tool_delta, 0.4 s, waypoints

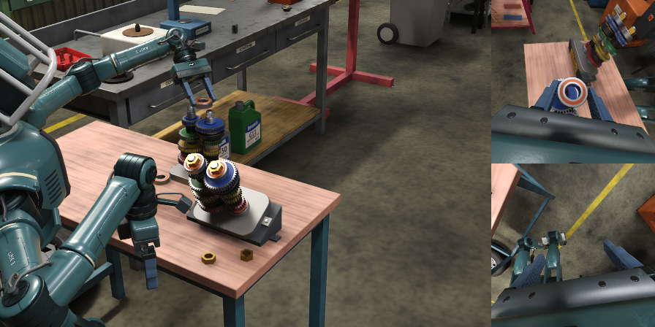R -214 761 1033, -1 100 0, 32 0 -95, 110. L -142 712 1769, 37 69 -62, -85 -1 -52, 54. Base. Camera 985, -1 46 89, 100 2 0

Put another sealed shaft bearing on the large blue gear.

R499500500500501500500 L495482507503500497490 B500500500
